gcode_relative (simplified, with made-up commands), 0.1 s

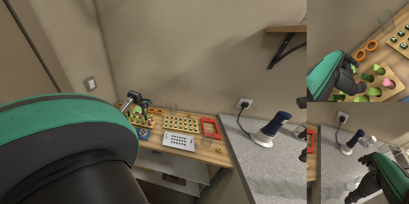R 562 -93 300, 0 0 -100, 100 0 0, 96, tips 15 -12 123, 21 106 124, 4 106 125, -13 107 122, -28 104 102. L 392 577 111, 0 0 -100, -86 -52 0, 30, tips 15 -15 125, 15 -78 126, 6 -44 75, -10 -40 66, -21 -39 59. Base. Head 51 34. Camera 59 68 612, 52 64 -57, 78 -63 -1

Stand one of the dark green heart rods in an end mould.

T2 G91 G1 X1.3 Y1.8 Z-4.5 A0.3 B-0.3 C0.5 S23.8
T2 M100 (thumb) 0.0 -4.0 0.0
T2 M100 (index) 0.0 3.0 0.0
